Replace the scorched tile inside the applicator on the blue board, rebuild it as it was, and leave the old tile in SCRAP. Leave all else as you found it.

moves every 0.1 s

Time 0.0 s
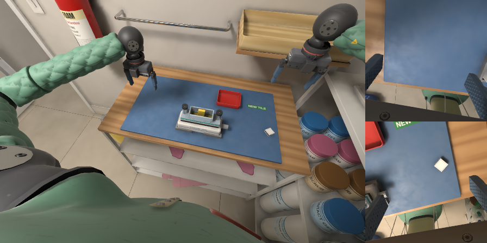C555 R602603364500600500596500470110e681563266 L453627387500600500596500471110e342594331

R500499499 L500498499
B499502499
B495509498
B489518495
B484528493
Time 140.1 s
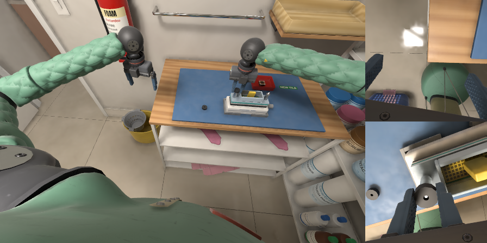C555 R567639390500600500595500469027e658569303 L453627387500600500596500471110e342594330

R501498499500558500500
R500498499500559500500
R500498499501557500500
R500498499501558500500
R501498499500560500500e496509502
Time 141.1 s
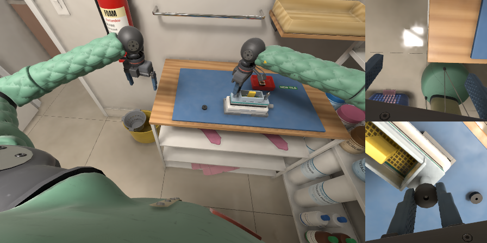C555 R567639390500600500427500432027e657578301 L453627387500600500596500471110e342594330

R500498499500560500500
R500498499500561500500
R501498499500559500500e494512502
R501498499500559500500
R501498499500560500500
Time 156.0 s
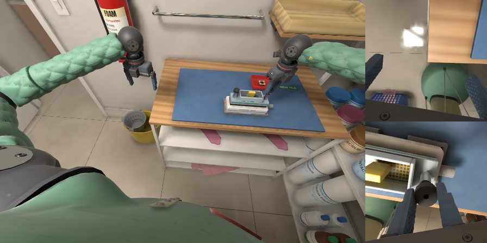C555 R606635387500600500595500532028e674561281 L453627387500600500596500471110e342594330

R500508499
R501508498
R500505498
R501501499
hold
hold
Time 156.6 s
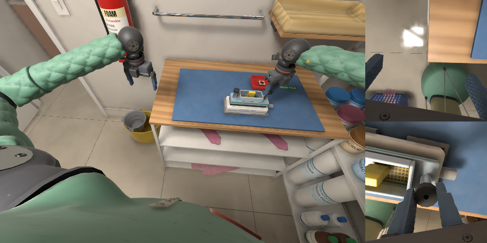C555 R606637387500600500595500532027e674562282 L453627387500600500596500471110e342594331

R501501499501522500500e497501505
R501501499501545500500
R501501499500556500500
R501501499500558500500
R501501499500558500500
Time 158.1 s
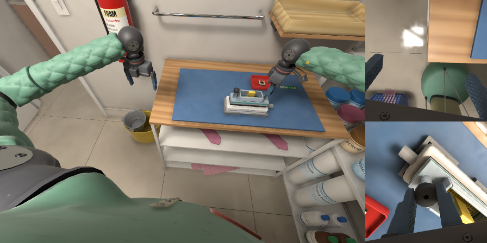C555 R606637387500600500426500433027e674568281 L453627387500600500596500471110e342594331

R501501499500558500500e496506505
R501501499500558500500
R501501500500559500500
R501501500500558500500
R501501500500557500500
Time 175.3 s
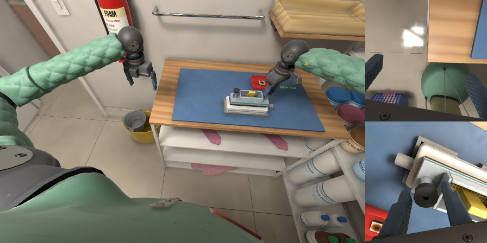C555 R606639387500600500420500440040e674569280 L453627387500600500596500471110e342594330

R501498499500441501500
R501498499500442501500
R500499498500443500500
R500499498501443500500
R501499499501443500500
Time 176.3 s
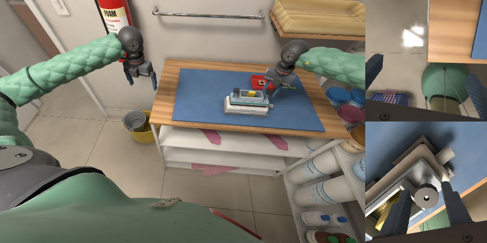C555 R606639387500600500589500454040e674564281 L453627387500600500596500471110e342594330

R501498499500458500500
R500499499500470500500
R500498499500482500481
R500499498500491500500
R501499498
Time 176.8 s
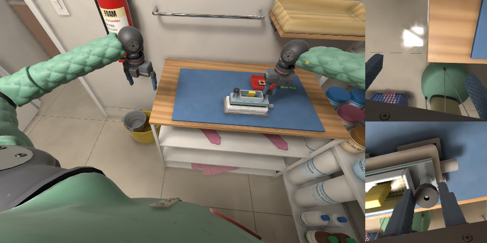C555 R606639387500600500600500492028e674563282 L453627387500600500596500471110e342594330

hold
R501499499500501501500
R500499499500517501500
R500499499500539500492
R500499499500554500500e497505504
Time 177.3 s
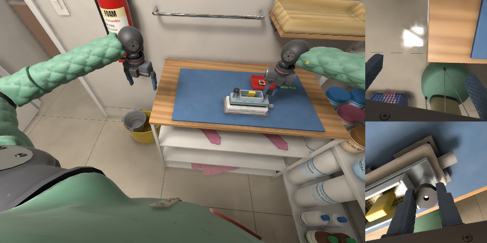C555 R606639387500600500591500458027e674564281 L453627387500600500596500471110e342594331

R500499499500558500500
R500499499500559500500
R500499499500559500500
R500499499500559500500e497506504
R500499499500559500500
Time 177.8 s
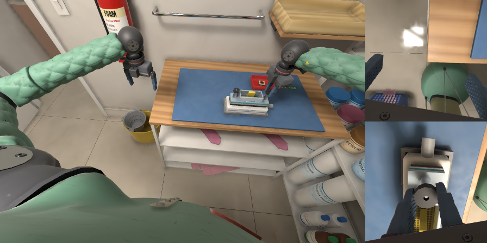C555 R606638387500600500510500400027e674566281 L453627387500600500596500471110e342593331

R500499499500559500500
R500499499500559500500
R500499499500558500500
R500499499500559500500e496506505
R500499499500559500500
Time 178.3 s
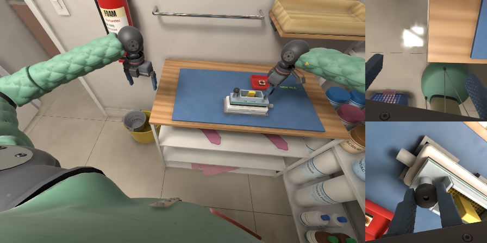C555 R606639387500600500419500441027e674569280 L453627387500600500596500471110e342594331

R500499499500559500500
R500499500500560500500
R500499500500559500500e496507505
R501499499500558500500
R501499499500559500500
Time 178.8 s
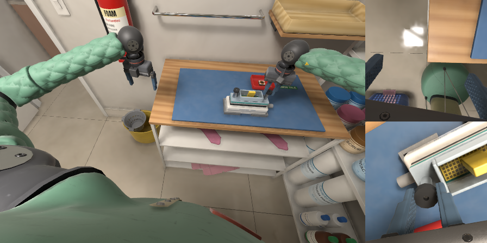C555 R606638387500600500409499541027e674571280 L453626387500600500596500471110e342593331

R501499499499558500500
R501499500499560500500
R501499499499560500500e495507506
R501499499499560500500
R501499499499560500500
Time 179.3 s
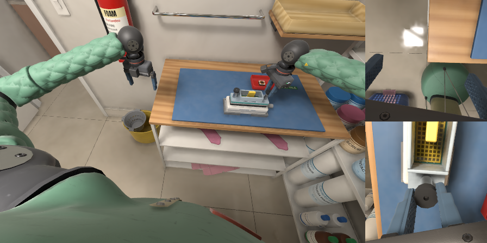C555 R606639387500600501489499599027e673574279 L453626387500600500596500471110e342593331

R501499499499560500500
R501499499499559500500
R501499499499547500500e495506506
R501499499499525500500
hold
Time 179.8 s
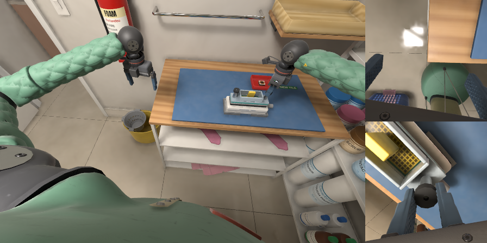C555 R606639387500600500559500580027e673577279 L453627387500600500596500471110e342594331

hold
R501499499500500500513
hold
hold
hold
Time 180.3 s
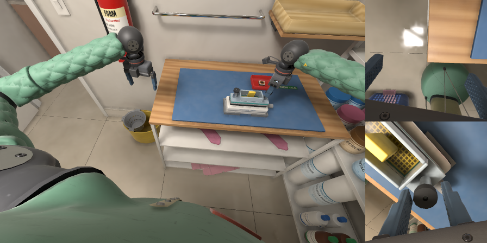C555 R606639387500600500560500580040e673578279 L453627387500600500596500471110e342594331

R500498498500496500500
R500498498500477500500
R501499498500457501500
R501499499500445501500
R501499499500442500500e497493508
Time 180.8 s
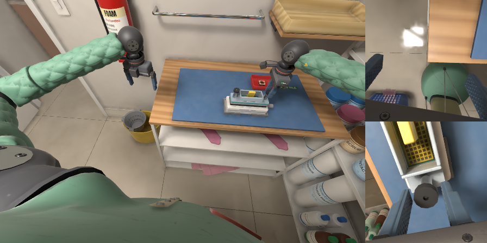C555 R606639387499600500504500600040e673576279 L453627387500600500596500471110e342593331

R500498499501442500500
R501498499501443500500
R501499498500443500500
R500498499500442500500
R500499499500443500500e497494507
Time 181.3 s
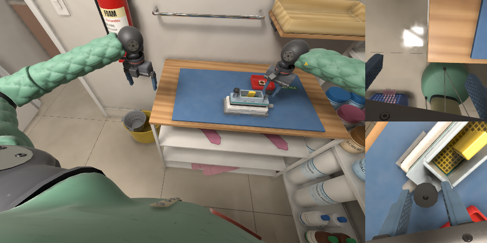C555 R606639387500600500417500556040e673573280 L453627387500600500596500471110e342593331

R501499498500443500500
R501498498501442500500
R500498499501443501500
R500499499500443501500
R501499499500443500500e497495507
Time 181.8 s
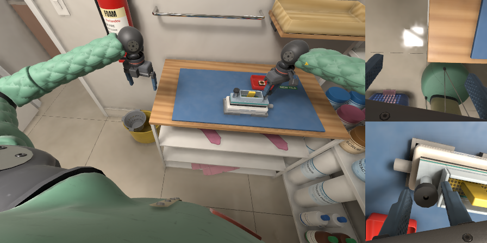C555 R606639387500600500409500458040e674570280 L453627387500600500596500471110e342594331

R501499499500443500500
R501498499500443500500
R500498498500443500500
R500499498501443500500
R500499498501442501500e497496506
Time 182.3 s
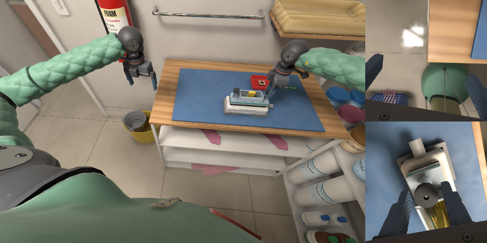C555 R606639387500600500487500401040e674567281 L453627387500600500596500471110e342593330

R501499499500442501500
R501498499500442500500
R501499499500442500500
R500499499500443500500
R500499499500443500500e497497506
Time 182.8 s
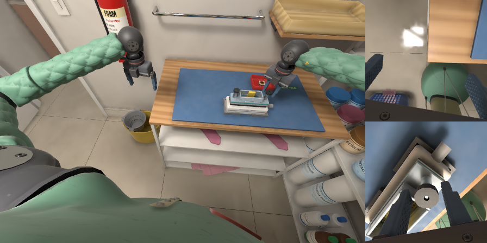C555 R606639387500600500578500437040e674565281 L453627387500600500596500471110e342594330

R500499498500450500500
R501498498500459500500
R501498499500472500500
R501498499501483500481
R500499499500492500500
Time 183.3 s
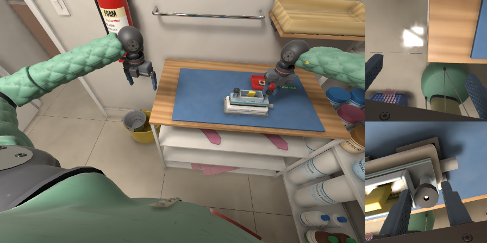C555 R606639387500600500599500488038e674563281 L453627387500600500596500471110e342593330

hold
hold
R500499499500502500500
R501499499500519500500
R501499499500540500490e498503503
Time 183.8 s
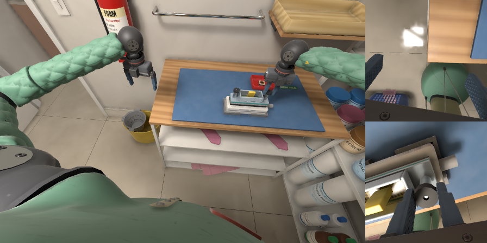C555 R606639387500600500598500480029e674563282 L453627387500600500596500471110e342594331

R501499499500554500500
R500499499500558500500
R500499499500557500500
R500499499500557500500e497505504
R500499499500558500500
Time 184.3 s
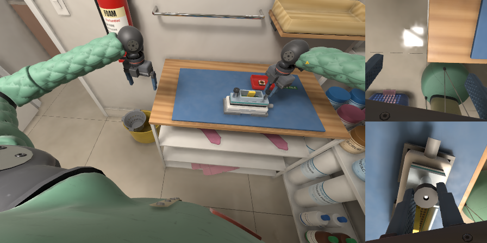C555 R606639387500600500529500404029e674565281 L453626387500600500596500471110e342593331

R500499499500558500500
R500499499500558500500
R500499499500558500500
R500499499500558500500e496506505
R500499499500558500500
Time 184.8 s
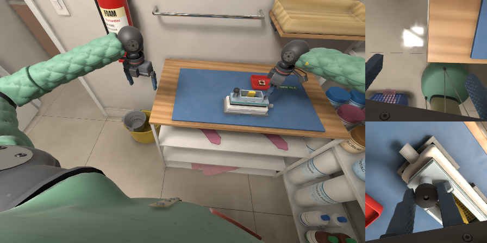C555 R606639387500600500433500426029e674568280 L453627387500600500596500471110e342594331

R500499499500558500500
R500499499500558500500
R500499499500558500500
R500499499500559500500e496507505
R500499499500559500500
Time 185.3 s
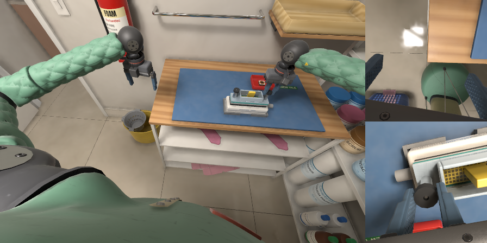C555 R606639387500600500402500518029e674571280 L453626387500600500596500471110e342593331

R501499499500558500500
R501499499500558500500
R501499499500558500500e496507504
R501499499500558500500
R501499499500557500500
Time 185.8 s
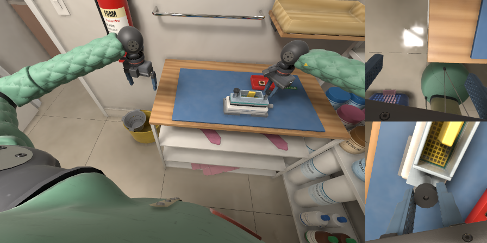C555 R606639387500600500464500593029e673574280 L453627387500600500596500471110e342594331

R501499499500541500500
R501499499500518500500
hold
hold
R501499499500501500514
hold
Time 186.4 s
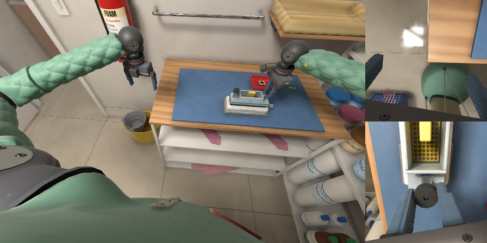C555 R606639387500600500488500599029e673575279 L453627387500600500596500471110e342594331

hold
hold
R500498499
R500492498
R500484498
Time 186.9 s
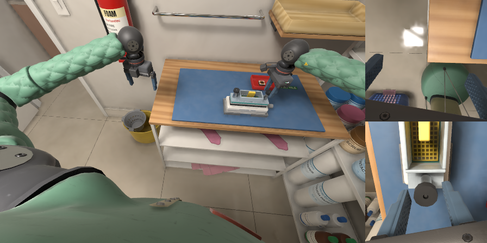C555 R606637387500600500488500599043e673575279 L453627387500600500596500471110e342594330

R500478495
R500475492500500500517
R500468486e503487499
R499458481e506482495
R499453478
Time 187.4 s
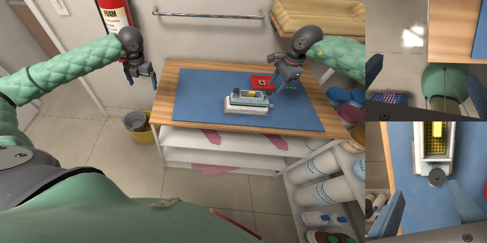C555 R605621381500600500488500599060e676569276 L453627387500600500596500471110e342593330

R498452478
R499461482
R500471487
R500484492
hold
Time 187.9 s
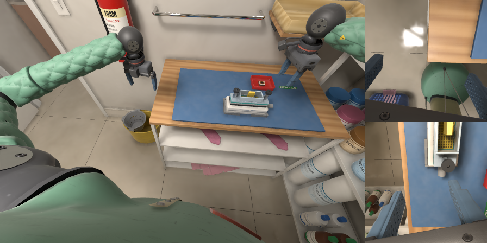C555 R605607375500600500488500599060e679562272 L453627387500600500596500471110e342594331

hold
hold
hold
hold
hold
